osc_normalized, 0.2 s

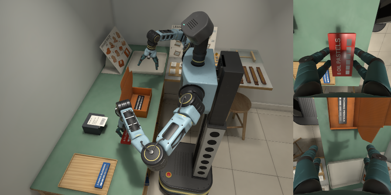R 362 -293 252, 17 0 -98, 98 0 17, 112, tips 19 -66 131, 19 66 131, -19 66 131, -19 -66 131. L 391 230 126, 1 0 -100, -100 0 -1, 51, tips 19 33 131, 19 -34 131, -19 -34 131, -19 34 131. Base. Camera 139 855 1027, 15 -71 -68, -98 -18 -3

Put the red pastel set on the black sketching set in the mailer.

[0.003, -0.001, -0.001, 0.000, 0.000, 0.000, -1.00, 0.000, 0.000, 0.000, 0.000, 0.000, 0.000, 0.000, 0.000, 0.000, 0.000, 0.000, 0.000, -0.003, -0.340, -0.002, 0.000, 0.000, 0.000, 0.36, 0.000, 0.000, 0.000, 0.000, 0.000, 0.000, 0.000, 0.000, 0.000, 0.000, 0.000, 0.000, 0.000, 0.000, 0.000]
